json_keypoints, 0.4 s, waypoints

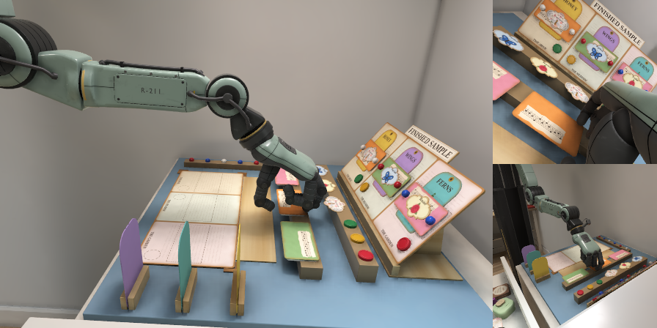R 713 -155 47, 1 -1 -100, 94 -34 1, 34, tips 20 19 134, 21 93 136, 8 52 89, -14 48 80. Camera 440 -684 378, 30 88 -37, 95 -31 4
{"arm": {"points": [711.8, -154.1, 167.3, 687.7, -145.9, 47.0, 738.8, -164.1, 47.7], "thumb": [20.4, 19.1, 134.5], "index": [21.0, 92.7, 135.7], "middle": [8.1, 52.3, 89.4], "ring": [-13.7, 48.3, 80.0]}}

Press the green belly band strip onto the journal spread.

{"arm": {"points": [711.5, -154.4, 169.1, 687.5, -146.3, 48.6, 739.1, -163.9, 49.5], "thumb": [20.5, 18.9, 134.0], "index": [20.7, 93.7, 135.4], "middle": [8.3, 52.3, 89.8], "ring": [-13.7, 48.3, 80.1]}}
